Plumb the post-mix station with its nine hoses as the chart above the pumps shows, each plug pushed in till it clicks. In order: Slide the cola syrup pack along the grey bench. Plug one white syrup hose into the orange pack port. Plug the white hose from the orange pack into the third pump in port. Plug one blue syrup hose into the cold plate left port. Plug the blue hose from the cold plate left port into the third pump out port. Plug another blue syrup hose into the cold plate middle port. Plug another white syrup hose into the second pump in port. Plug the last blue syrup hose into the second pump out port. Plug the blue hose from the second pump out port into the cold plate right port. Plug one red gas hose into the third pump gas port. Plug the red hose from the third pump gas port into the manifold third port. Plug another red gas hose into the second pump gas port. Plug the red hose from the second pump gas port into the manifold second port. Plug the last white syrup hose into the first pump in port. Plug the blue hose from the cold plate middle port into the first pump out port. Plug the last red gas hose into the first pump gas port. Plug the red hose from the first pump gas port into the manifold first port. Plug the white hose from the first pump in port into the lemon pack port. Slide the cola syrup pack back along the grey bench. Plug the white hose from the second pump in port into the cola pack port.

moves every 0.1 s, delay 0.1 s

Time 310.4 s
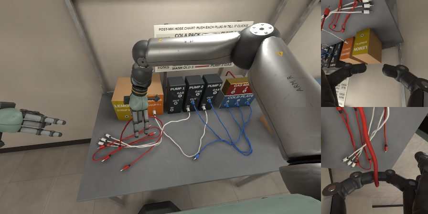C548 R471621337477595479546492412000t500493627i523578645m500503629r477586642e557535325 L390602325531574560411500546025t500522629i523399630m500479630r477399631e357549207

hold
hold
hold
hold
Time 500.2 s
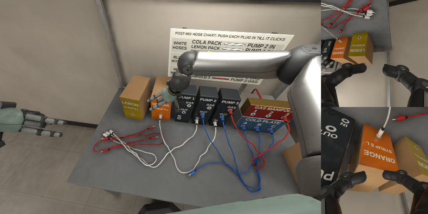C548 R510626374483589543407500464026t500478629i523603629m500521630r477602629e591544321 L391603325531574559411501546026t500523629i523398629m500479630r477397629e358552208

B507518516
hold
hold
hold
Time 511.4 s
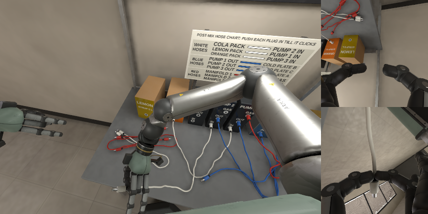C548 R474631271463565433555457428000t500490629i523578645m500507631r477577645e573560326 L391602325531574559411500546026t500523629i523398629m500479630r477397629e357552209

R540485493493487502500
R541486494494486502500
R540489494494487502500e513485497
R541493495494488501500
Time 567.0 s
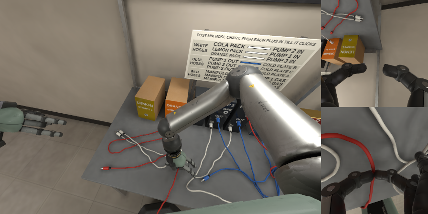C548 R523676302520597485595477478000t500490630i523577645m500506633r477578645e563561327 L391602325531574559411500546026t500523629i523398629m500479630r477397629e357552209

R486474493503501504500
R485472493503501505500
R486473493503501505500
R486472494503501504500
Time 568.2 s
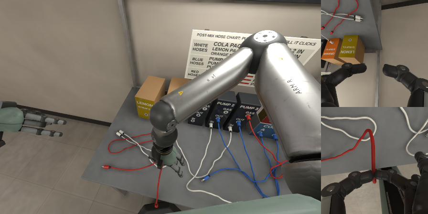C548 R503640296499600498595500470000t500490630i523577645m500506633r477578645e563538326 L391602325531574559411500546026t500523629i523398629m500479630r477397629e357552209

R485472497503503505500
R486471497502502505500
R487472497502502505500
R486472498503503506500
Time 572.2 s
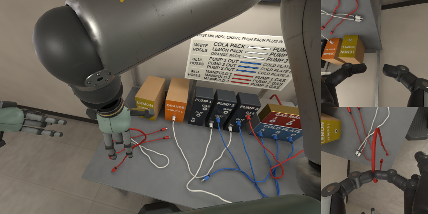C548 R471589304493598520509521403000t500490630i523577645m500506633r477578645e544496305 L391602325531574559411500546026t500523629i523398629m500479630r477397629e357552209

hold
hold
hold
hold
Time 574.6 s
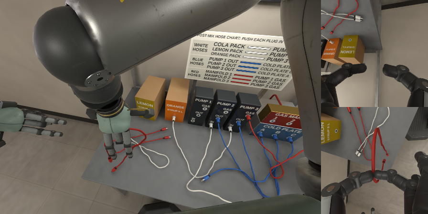C548 R471589304493598520509521403000t500490630i523577645m500506633r477578645e544496305 L391602325531574559411500546026t500523629i523398629m500479630r477397629e357552209

hold
hold
hold
hold
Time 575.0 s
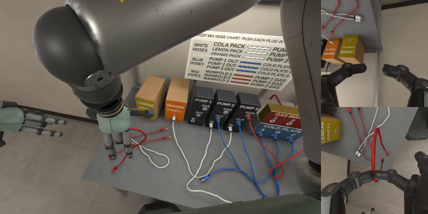C548 R471589304493598520509521403000t500490630i523577645m500506633r477578645e544496305 L391602325531574559411500546026t500523629i523398629m500479630r477397629e357552209

hold
hold
hold
hold
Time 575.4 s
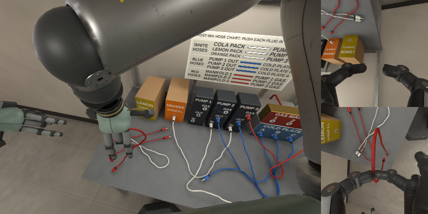C548 R471589304493598520509521403000t500490630i523577645m500506633r477578645e544496305 L391602325531574559411500546026t500523629i523398629m500479630r477397629e357552209

hold
hold
hold
hold
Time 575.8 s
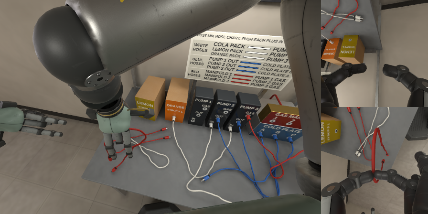C548 R471589304493598520509521403000t500490630i523577645m500506633r477578645e544496305 L391602325531574559411500546026t500523629i523398629m500479630r477397629e357552209

hold
hold
hold
hold
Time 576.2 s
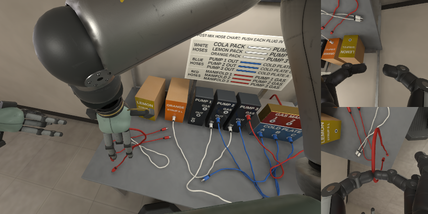C548 R471589304493598520509521403000t500490630i523577645m500506633r477578645e544496305 L391602325531574559411500546026t500523629i523398629m500479630r477397629e357552209

hold
hold
hold
hold
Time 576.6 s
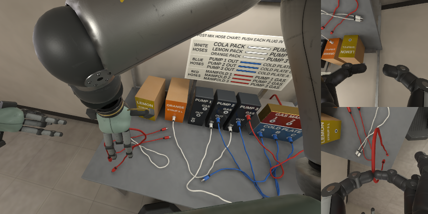C548 R471589304493598520509521403000t500490630i523577645m500506633r477578645e544496305 L391602325531574559411500546026t500523629i523398629m500479630r477397629e357552209

hold
hold
hold
hold
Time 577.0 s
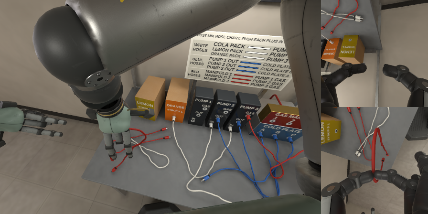C548 R471589304493598520509521403000t500490630i523577645m500506633r477578645e544496305 L391602325531574559411500546026t500523629i523398629m500479630r477397629e357552209

hold
hold
hold
hold
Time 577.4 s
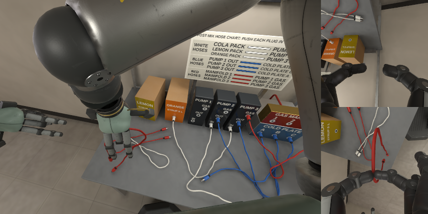C548 R471589304493598520509521403000t500490630i523577645m500506633r477578645e544496305 L391602325531574559411500546026t500523629i523398629m500479630r477397629e357552209

hold
hold
hold
hold
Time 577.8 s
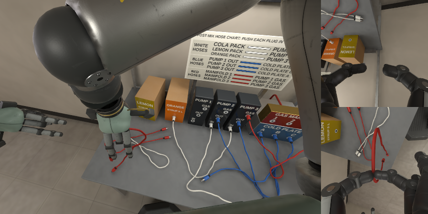C548 R471589304493598520509521403000t500490630i523577645m500506633r477578645e544496305 L391602325531574559411500546026t500523629i523398629m500479630r477397629e357552209

hold
hold
R508507496499501500500
R514514493
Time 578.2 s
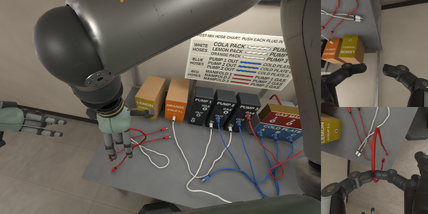C548 R471589304493598520509521403000t500490630i523577645m500506633r477578645e544496305 L391602325531574559411500546026t500523629i523398629m500479630r477397629e357552209

R517517492499502501500
R518518491498502501500
R518519491497502501500
R518519491e508509508
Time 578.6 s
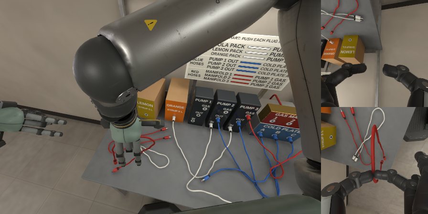C548 R478597301493598518506518402000t500490630i523577645m500506633r477578645e548500309 L391602325531574559411500546026t500523629i523398629m500479630r477397629e357552209

R518519492498502500500e507508507
R517519493498502501500
R517520493497502501500
R517520495
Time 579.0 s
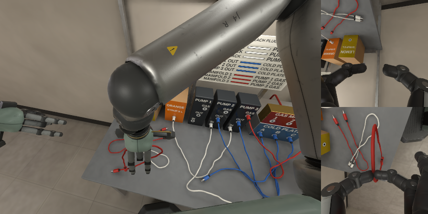C548 R485606298493599515503515401000t500490630i523577645m500506633r477578645e552504313 L391602325531574559411500546026t500523629i523398629m500479630r477397629e357552209

R517520496498501500500
R517521496497502501500
R516521496497502501500
R516522497497501501500
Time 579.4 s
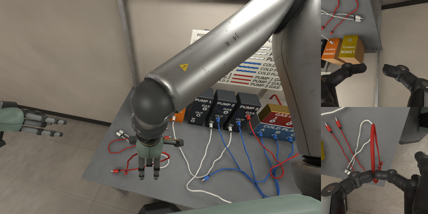C548 R492616296493599511500511401000t500490630i523577645m500506633r477578645e556511317 L391602325531574559411500546026t500523629i523398629m500479630r477397629e357552209

R516521498497501501500
R516522499498501501500
R516522499498501501500e511516506
R516522498497501501500
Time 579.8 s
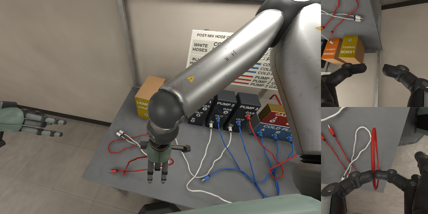C548 R498625296492599507499507400000t500490630i523577645m500506633r477578645e560519321 L391602325531574559411500546026t500523629i523398629m500479630r477397629e357552209

R515522499497502501500
R515522499497502501500
R515521499497501501500
R516522499497501501500
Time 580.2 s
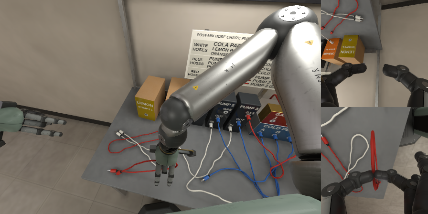C548 R504635295491600503496502400000t500490630i523577645m500506633r477578645e566527323 L391602325531574559411500546026t500523629i523398629m500479630r477397629e357552209

R515523499497501501500
R514522499497501501500
R514522500497501501500e517517501
R514522500497502501500
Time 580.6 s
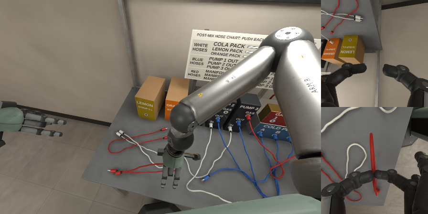C548 R510645295489599498495498400000t500490630i523577645m500506633r477578645e574536325 L391602325531574559411500546026t500523629i523398629m500479630r477397629e357552209

R515523500497502501500
R514523499497501501500
R514522500497501501500
R514522500497502502500
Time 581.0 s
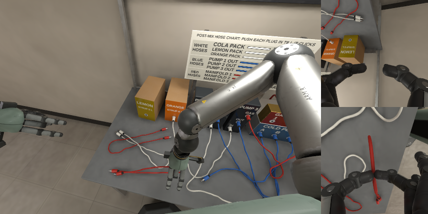C548 R515656296488599494493493401000t500490630i523577645m500506633r477578645e582545324 L391603325531574559411500546026t500523629i523398629m500479630r477397629e357552209

R514522500497502502500
R513523500497501501500e518522494
R513524500496501501500e519525492
R513524500496501501500e519525491
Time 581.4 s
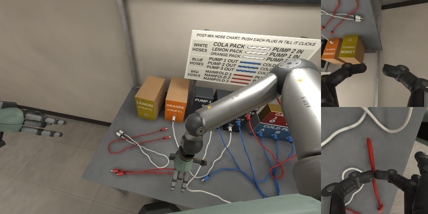C548 R521666296486598489490488401000t500490630i523577645m500506633r477578645e590553322 L390602325531574559411500546026t500523629i523398629m500479630r477397629e356552209

R513523500497501501500
R512523500497501501500e514521491
R511521500496501501500e514521490
R510518500497501501500e510516492
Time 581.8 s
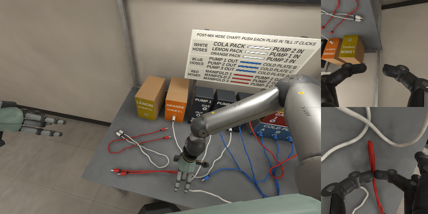C548 R526676297485597484489482402000t500490630i523577645m500506633r477578645e597563318 L390602325531574559411500546026t500523629i523398629m500479630r477397629e356552209

R506511500e503509496
Re500503499
R500500499500500500500
hold
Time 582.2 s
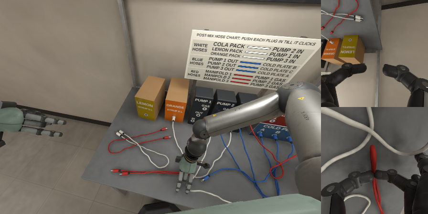C548 R528680297484597482489480403000t500490630i523577645m500506633r477578645e600567316 L390602325531574559411500546026t500523629i523398629m500479630r477397629e356552209

hold
hold
R499496493499501501500
R496492486498502501500
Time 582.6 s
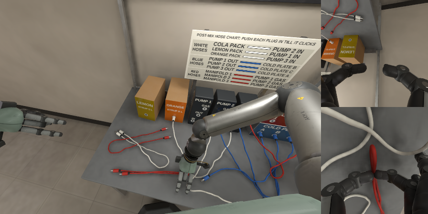C548 R527680296484597482488480403000t500490630i523577645m500506633r477578645e599567316 L390602325531574559411500546026t500523629i523398629m500479630r477397629e356552209

R495492482497502500500
R494495481497501500500
R494499481498501501500
R495502481498502501500
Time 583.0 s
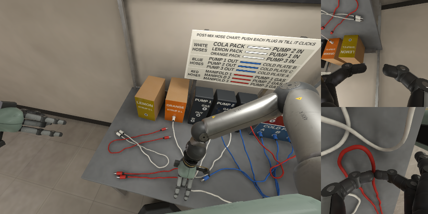C548 R525677289483596478486476404000t500490630i523577645m500506633r477578645e599568317 L390602325531574559411500546026t500523629i523398629m500479630r477397629e356552209

R496504481498502501500
R497504484498502500500
R499503490
hold
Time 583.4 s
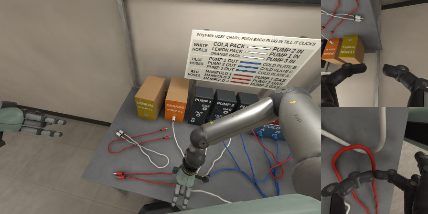C548 R523679282482595476483473405000t500490630i523577645m500506633r477578645e597572316 L390602325531574559411500546026t500523629i523398629m500479630r477397629e356552209

hold
hold
Rm500481486
Rt500503501i500507497m500491496r500506497
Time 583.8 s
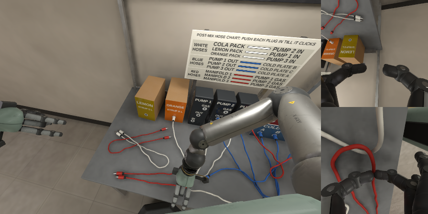C548 R523679282482595476483473405000t500490630i523577645m500506633r477578645e597572316 L390602325531574559411500546026t500523629i523398629m500479630r477397629e356552209

Rt500482512i500516491m500516510r500516492
Rt500467515i500519489m500535513r500520488
Rt500465512m500540512r500516489
Rt500476506i500511491m500528505r500511492
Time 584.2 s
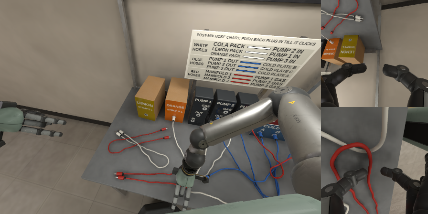C548 R523679282482595476483473405037t500472642i523593637m500526644r477594636e597572316 L390602325531574559411500546026t500523629i523398629m500479630r477397629e356552209

R501500500t500484502i500507494m500512501r500507494
Rt500485501r500504497
Rt500482499
Rt500481499
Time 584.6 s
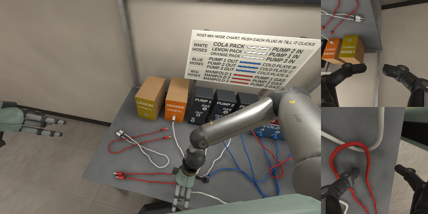C548 R522678282482596476483473405065t500463644i523602630m500545647r477603629e597572317 L390602326531574559411500546026t500523629i523398629m500479630r477397629e357552210

Rt500480499
Rt500481500
R502503501t500482500
Rt500483500
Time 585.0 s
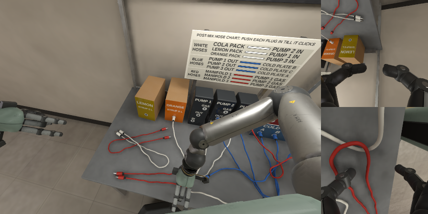C548 R522678282482596477483474405072t500456643i523602630m500545647r477603629e597572317 L391602326531574559411500546026t500523629i523398629m500479630r477397629e357552210

hold
Rt500486500
R502504502
R502503502t500488501
R502502501
R503495500t500490501
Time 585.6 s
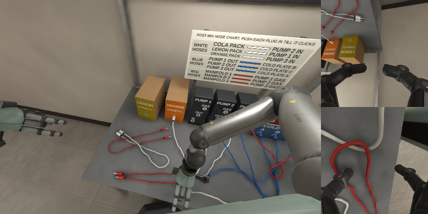C548 R523677282482596477483474405077t500451644i523602630m500545647r477603629e597571317 L390602326531574559411500546026t500523629i523398629m500479630r477397629e357552210

R505486500t500493501
R506476499t500503501
R506469498t500509500
R505472497t500510500e507478500
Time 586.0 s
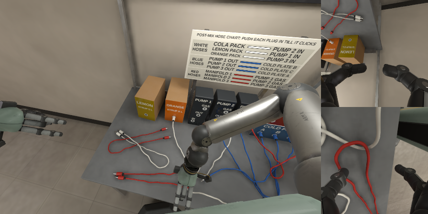C548 R524671281482595476483473405085t500443645i523602630m500545647r477603629e600567316 L390602325531574559411500546026t500523629i523398629m500479630r477397629e356552209

R504480498
R503490499
hold
hold
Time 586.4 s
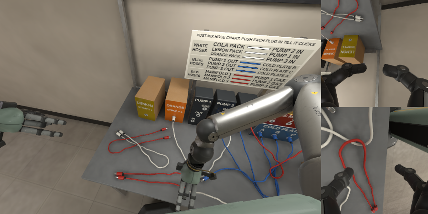C548 R525663281482595476483473405076t500452645i523602630m500545647r477603629e602561316 L390603325531574559411500546026t500523629i523398629m500479630r477397629e357552209

hold
R496490504500499500500t500498500m500499500
R489482509500498500500t500501500m500495495
R476487518500497499500t500505496m500492490
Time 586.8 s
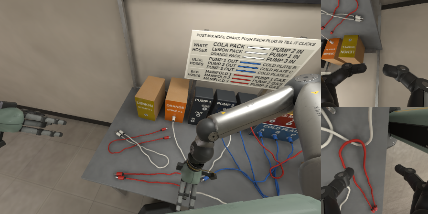C548 R525661282482595476484473405076t500452645i523602630m500545647r477603629e601560316 L390602325531574559411500546026t500523629i523398629m500479630r477397629e356552209

R464497525500495498500t500509491m500490486
R458505527500495498500t500511488m500490488
R455508527501495498500t500510487m500490493
R455510523503495499500t500510490m500490497e446502513
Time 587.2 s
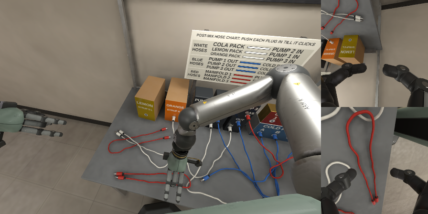C548 R511659292486596474489473404056t500460639i523602630m500533634r477603629e586558323 L390603325531574559411500546026t500523629i523398629m500479630r477397629e356552209

R456508517505495500500t500507494m500494499
R459504505509496502500t500505497m500494499
R463503493513497504500t500503500m500495500
R467510489513497505500t500504501
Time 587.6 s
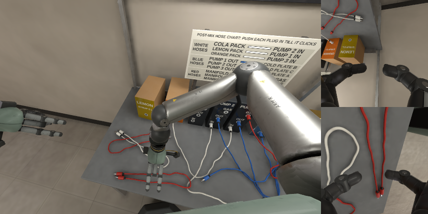C548 R492662299488597480496480402037t500470628i523602630m500524631r477603629e564558327 L391602325531574559411500546026t500523629i523398629m500479630r477397629e357552209

R471519491511497505500t500504501m500498500
R480522495t500506501
R490520497503500501500t500505500i500499501m500495498r500499501
R498512499t500501500i500501499m500499500r500500499
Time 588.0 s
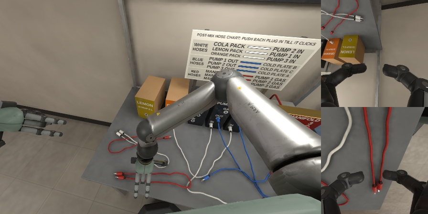C548 R479669296484598494501494400029t500474629i523602630m500521631r477603629e551565327 L391602325531574559411500546026t500523629i523398629m500479630r477397629e357552209

hold
Rt500501500i500501499m500502501r500501499
Rr500504497
R500501499m500498500r500503497
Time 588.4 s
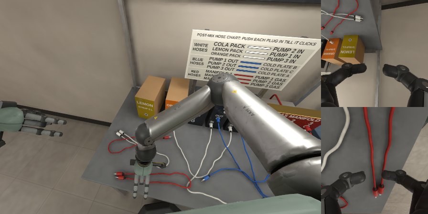C548 R478672296483599495500495400026t500476629i523603629m500519631r477600632e550567326 L391602325531574559411500546026t500523629i523398629m500479630r477397629e357552209

R495510501t500504500m500497500
R492519502t500503499i500499501m500496498r500499500e490510497
R493521502t500510496i500495504m500486493r500496504
R495519501t500502500i500499500m500499500r500501500
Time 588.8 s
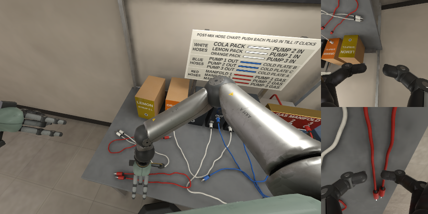C548 R476677297483599495500495400021t500479629i523603629m500517630r477602629e547570325 L391602325531574559411500546026t500523629i523398629m500479630r477397629e357552209

R498517500t500503499i500499500m500496499r500501500
R501512500500500501500t500499502i500503498m500506504r500501498
R501506500t500499501i500502499r500501499
Ri500501499
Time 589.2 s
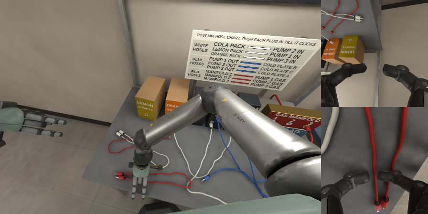C548 R475684297483598495500495400012t500483628i523601630m500512629r477601630e546575324 L391602325531574559411500546026t500523629i523398629m500479630r477397629e357552209

hold
Rt500498502i500501499m500502501
R501501499t500500502i500503498m500499501
R501502499t500504502m500496501
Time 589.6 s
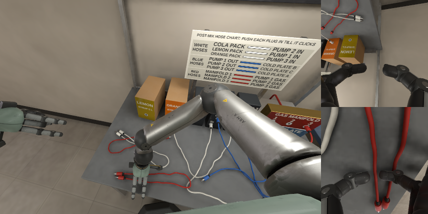C548 R474685297483598495500495400014t500484627i523599632m500515630r477603629e546575324 L391602325531574559411500546026t500523629i523398629m500479630r477397629e357552209

hold
R501503499m500495500
Rt500503501m500495500
Rm500495500
